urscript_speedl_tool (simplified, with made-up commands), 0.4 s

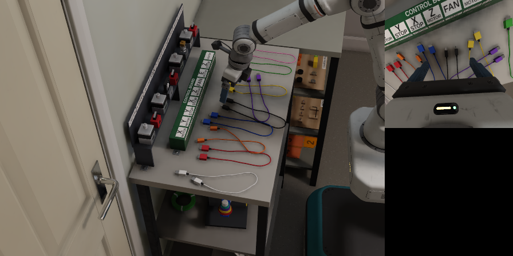R 58 1221 1299, -18 98 10, 50 0 87, 103. Base. Camera 1314, -4 73 68, 100 6 0

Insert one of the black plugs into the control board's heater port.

speedl(in_tool([0.035, -0.016, 0.064, -0.03, -0.07, 0.17]), a=5)
rq_move(141)
set_base([0.000, 0.000, 0.000])
